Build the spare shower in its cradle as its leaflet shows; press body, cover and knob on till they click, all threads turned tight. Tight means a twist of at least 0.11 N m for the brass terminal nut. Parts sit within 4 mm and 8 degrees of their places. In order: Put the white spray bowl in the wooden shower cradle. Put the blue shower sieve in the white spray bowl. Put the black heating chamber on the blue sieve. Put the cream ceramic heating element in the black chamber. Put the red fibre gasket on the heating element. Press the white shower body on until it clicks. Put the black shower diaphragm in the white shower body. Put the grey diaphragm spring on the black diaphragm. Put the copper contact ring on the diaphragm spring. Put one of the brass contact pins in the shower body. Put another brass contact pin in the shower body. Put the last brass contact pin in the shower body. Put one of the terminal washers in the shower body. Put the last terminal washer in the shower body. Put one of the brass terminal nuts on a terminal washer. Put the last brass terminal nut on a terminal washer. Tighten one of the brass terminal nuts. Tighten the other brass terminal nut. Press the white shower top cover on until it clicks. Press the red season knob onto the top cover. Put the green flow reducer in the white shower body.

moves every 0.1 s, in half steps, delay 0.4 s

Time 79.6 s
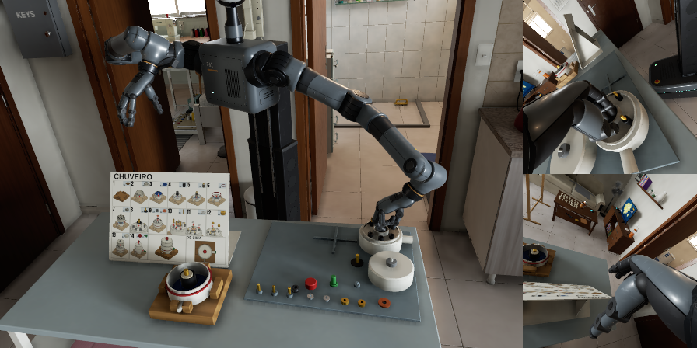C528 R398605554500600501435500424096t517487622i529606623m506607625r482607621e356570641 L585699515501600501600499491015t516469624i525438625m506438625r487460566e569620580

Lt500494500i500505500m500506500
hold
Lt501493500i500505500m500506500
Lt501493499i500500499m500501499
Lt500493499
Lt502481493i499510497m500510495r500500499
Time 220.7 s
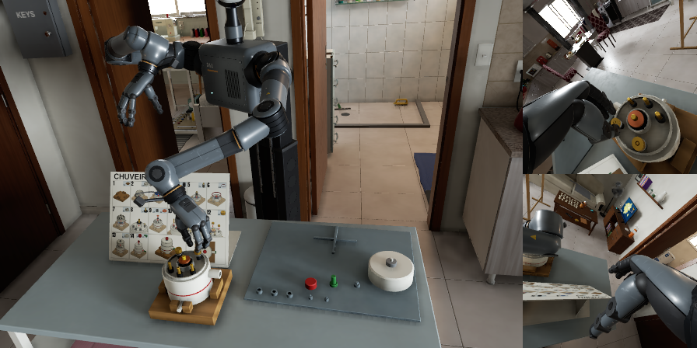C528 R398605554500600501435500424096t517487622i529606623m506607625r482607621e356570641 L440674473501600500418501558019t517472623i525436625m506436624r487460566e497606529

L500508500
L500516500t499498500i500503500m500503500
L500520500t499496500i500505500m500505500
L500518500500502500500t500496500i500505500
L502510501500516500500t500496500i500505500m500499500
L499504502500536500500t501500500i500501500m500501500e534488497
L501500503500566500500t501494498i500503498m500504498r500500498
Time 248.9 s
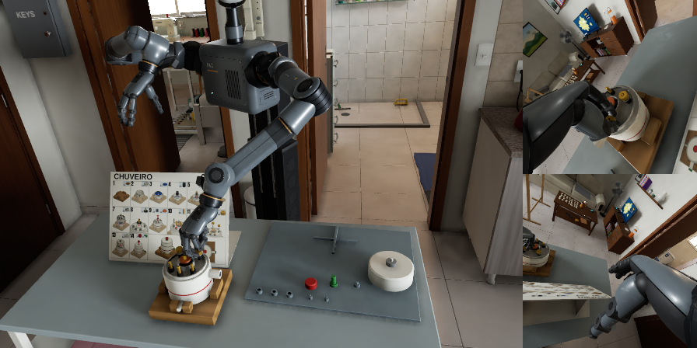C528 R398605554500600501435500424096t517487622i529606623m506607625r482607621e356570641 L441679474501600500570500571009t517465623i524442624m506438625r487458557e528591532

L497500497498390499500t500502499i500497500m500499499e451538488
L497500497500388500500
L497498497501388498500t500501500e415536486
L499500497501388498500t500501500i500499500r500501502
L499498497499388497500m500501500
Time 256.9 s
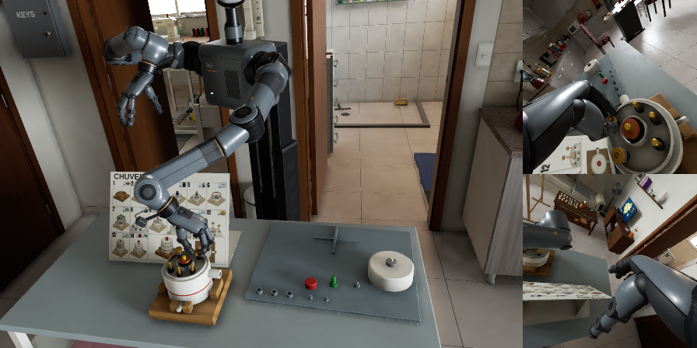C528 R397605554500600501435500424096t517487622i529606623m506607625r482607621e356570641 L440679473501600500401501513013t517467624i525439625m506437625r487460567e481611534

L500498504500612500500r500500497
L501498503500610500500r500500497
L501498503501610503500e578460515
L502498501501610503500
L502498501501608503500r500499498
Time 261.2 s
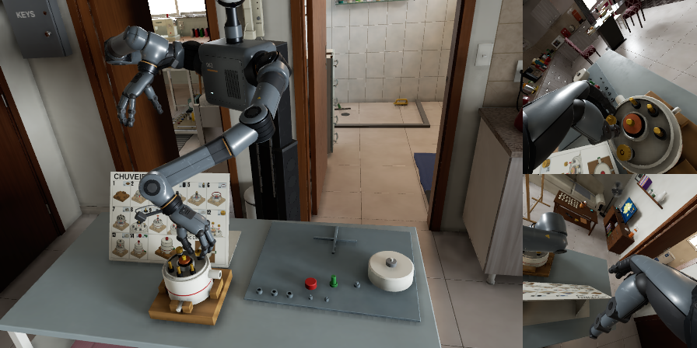C528 R397605554500600501435500424096t517487622i529606623m506607625r482607621e356570641 L440679473500600500403500523023t517473623i525434624m506433625r487460566e487610532

hold
hold
hold
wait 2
L502502501
L500504500
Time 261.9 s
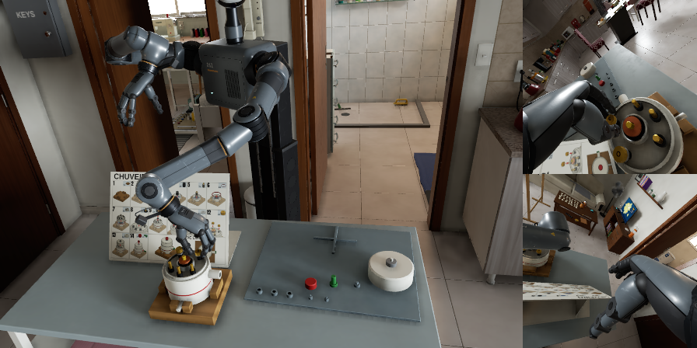C528 R398605554500600501435500424096t517487622i529606623m506607625r482607621e356570641 L440679473501600500401501516023t517473623i525434624m506433625r487460566e482610533

L499506502498498499500
L499504502
L500502500
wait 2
Lt500498500i500502500m500503500
Lt500495500i500504500m500505500
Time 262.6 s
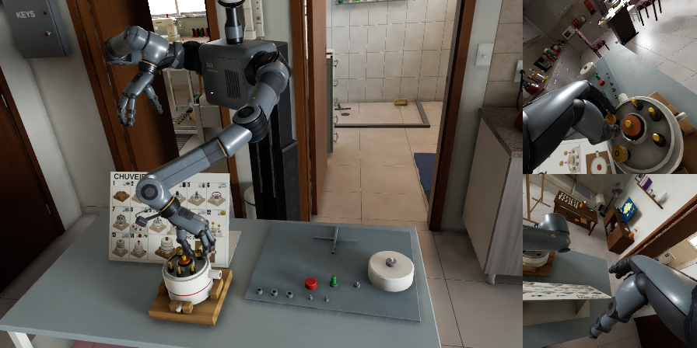C528 R398605554500600501435500424096t517487622i529606623m506607625r482607621e356570641 L440680473501600500401501515023t517473623i525434624m506433625r487460566e482610534

Li500504500m500505500
Lt500496500i500505500m500505500
Lt500496500i500505500m500500499
Lt500496500i500503500
Lt501490497i500504498m500506497r500500499
Lt502482493i499509496m500512496r500500497
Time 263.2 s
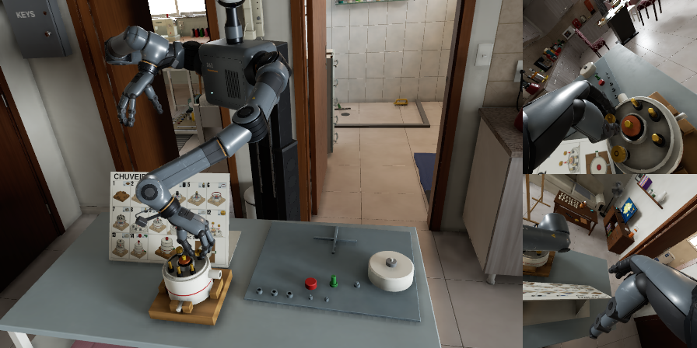C528 R398605554500600501435500424096t517487622i529606623m506607625r482607621e356570641 L440680473501600499401501515016t517469623i525437625m506437625r487460566e482610534

Lt502480492i499510496m500512496
Li499510497m500512496r500500497
Lr500500497
hold
L500502500r500500497
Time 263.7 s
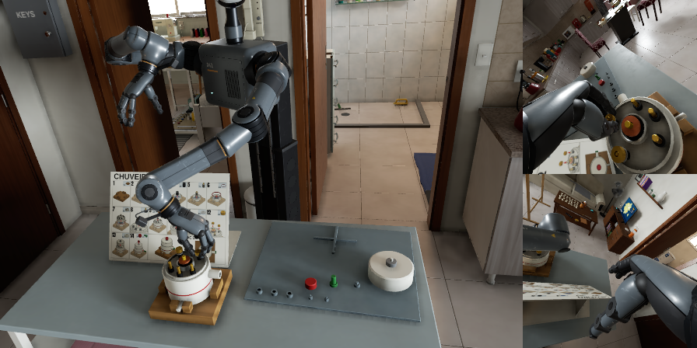C528 R398605554500600501435500424096t517487622i529606623m506607625r482607621e356570641 L440680473501600499401501515010t517465623i525440624m506439624r487460565e482610534

hold
Lr500499497
hold
Lr500499498
L499502502500502500500t502478491i499511496m500513494r500499499
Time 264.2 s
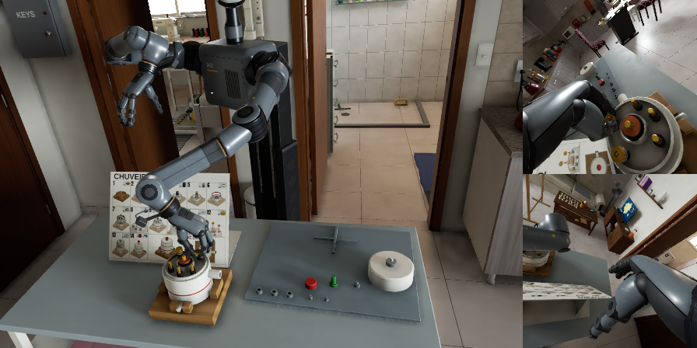C528 R398605554500600501435500424096t517487622i529606623m506607625r482607621e356570641 L440680473501600499401501515009t517465623i525441624m506439625r487460561e481610534

L499502502500510500500t503476489i499512495m500514493r500499499
L501502503500518500500t503473488i499514495m500516493r500499499
L502500501500524500500
L500500500500524500500i499513495m500515493
L499502502499524502500t502476490i499511496m500513494
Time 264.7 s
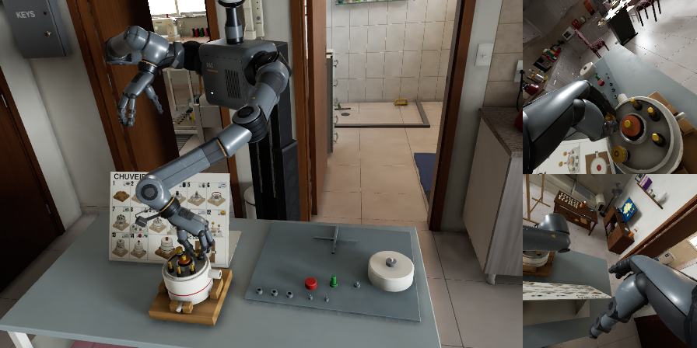C528 R398605554500600501435500424096t517487622i529606623m506607625r482607621e356570641 L440680473501600499401501517009t517465623i525441624m506439625r487458557e482610534

L500502500499524502500t501480492i499509496m500511495
L500500500500524500500t500477491i499511496m500512495
L500500500500524500500t500474489i499513495m500513494
L500502500500526500500t500473488i499514494m500514493
L500502500500524500500
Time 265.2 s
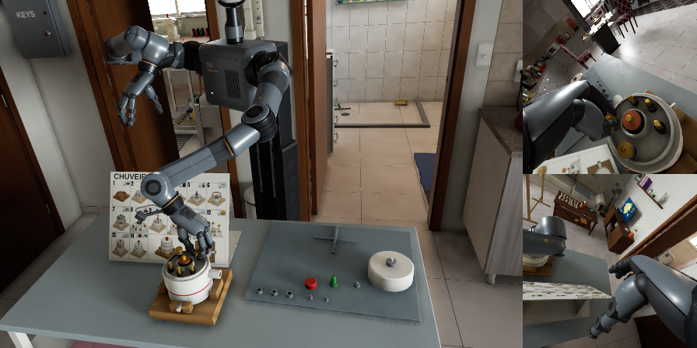C528 R398605554500600501435500424096t517487622i529606623m506607625r482607621e356570641 L440680473501600499407501537008t519465623i525441624m506440624r486457556e489610532

L500500500500518500500t499474488
L500500500500512500500
L500500500500500500500
hold
hold
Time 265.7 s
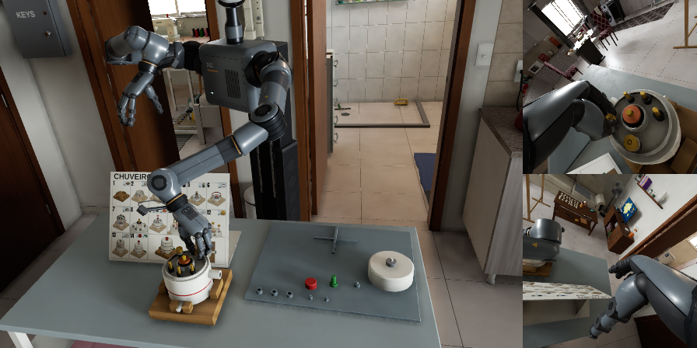C528 R398605554500600501435500424096t517487622i529606623m506607625r482607621e356570641 L440680473501600499418501557008t520464623i525440624m506441624r486457556e495609530

hold
Lt497474489
hold
L498500499500506500500
L499500502500512500500
L500500500500500500500
hold
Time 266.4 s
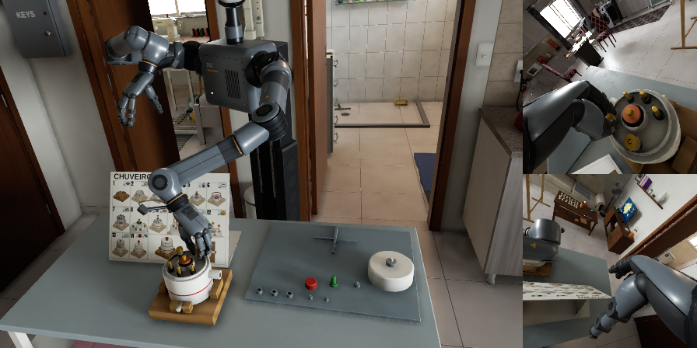C528 R398605554500600501435500424096t517487622i529606623m506607625r482607621e356570641 L440680473501600499418502557008t519464623i525440624m506440624r486457556e496609530

hold
hold
hold
hold
L500498500t498480492i499510497m500511496
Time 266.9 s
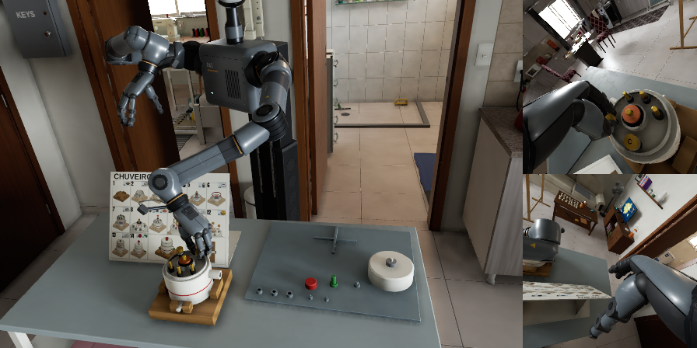C528 R398605554500600501435500424096t517487622i529606623m506607625r482607621e356570641 L440680473501600499419502558008t518464623i525440624m506440624r486457556e496609530

Lt499493498i500504499m500504499
Lt500501500i500499500m500500499
Lt500501500m500499500
Lt500501500i500499500m500499500
Lt500502500i500498500m500498500
Lt499506500i500495500m500496499r500501502
Lt498507500i501494500m500496499r500501505
Lt498504500i500497500r500502506
Lm500499500r500502506
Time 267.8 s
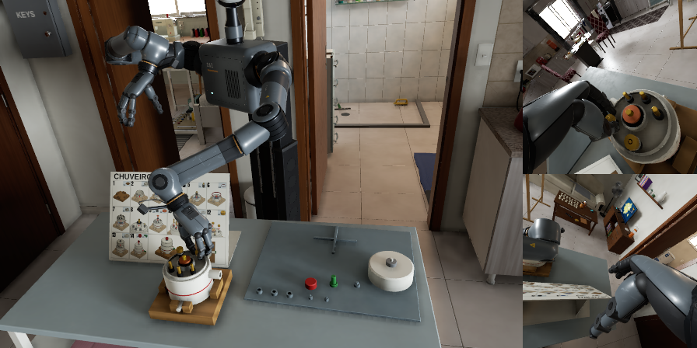C528 R398605554500600501435500424096t517487622i529606623m506607625r482607621e356570641 L441680473501600499419502558013t519467623i525438624m506437625r486457556e497609530

Li500501500r500501505
Lr500500504
hold
hold
L500478500
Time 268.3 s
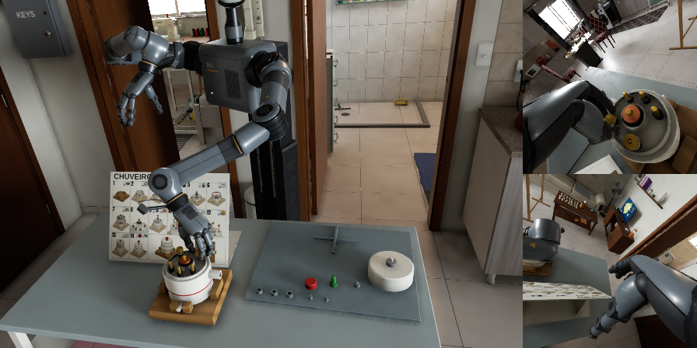C528 R398605554500600501435500424096t517487622i529606623m506607625r482607621e356570641 L440680473501600499419502558024t517473623i525433624m506433624r487460563e497609530

L499456502t500498500i500502500m500502500
L492438503500502500500t501493499
L488436504500506500500t500499500i500501500
L485454505500518500500t501493498i500503499m500503499r500500499
L485478505500530500500t501485495i499508498m500508497r500500497
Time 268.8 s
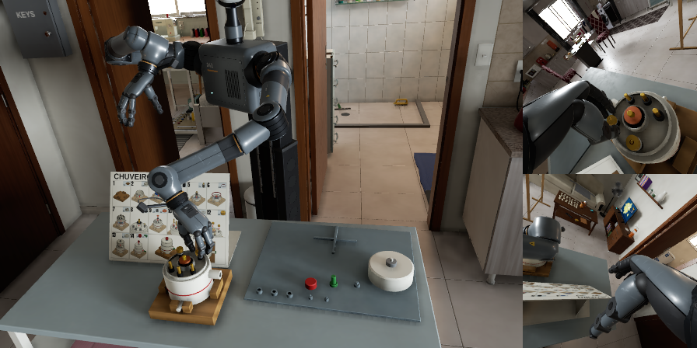C528 R398605554500600501435500424096t517487622i529606623m506607625r482607621e356570641 L440677473501600499419502558023t517473623i525434624m506433624r487460566e497608530

L485490505501536498500t500498500i500501500m500501500r500500501e520484498
L486494503500538500500t499507502i500497501m500497501e521480496
L483494504502536501500r500500502e522484498
L482496506502536501500m500498501
L481496505500536500500
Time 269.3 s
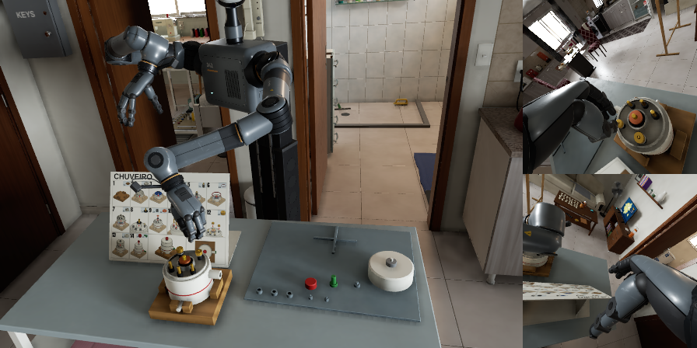C528 R398605554500600501435500424096t517487622i529606623m506607625r482607621e356570641 L437666474501600499430502571004t518461620i525440623m506440622r487460565e501603529

L481500505500536500500
L483502504502536501500
L485504505501536503500
L486504503499534502500
L488508504500532500500
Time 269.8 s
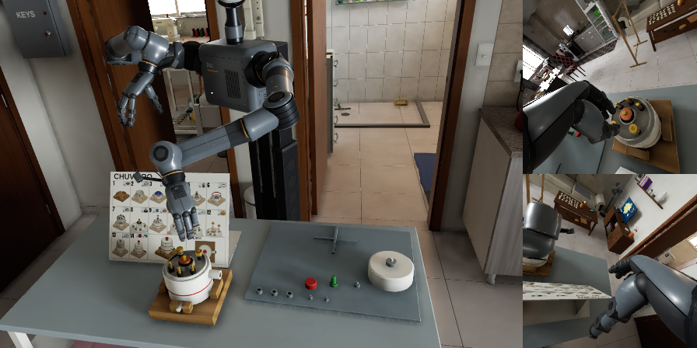C528 R398605554500600501435500424096t517487622i529606623m506607625r482607621e356570641 L432664475501600499458501591019t517470623i525436624m506435624r487460567e506599528

L486522503500522500500
L485536505500510500500
L490536502
L496526500
L500516500499500502500
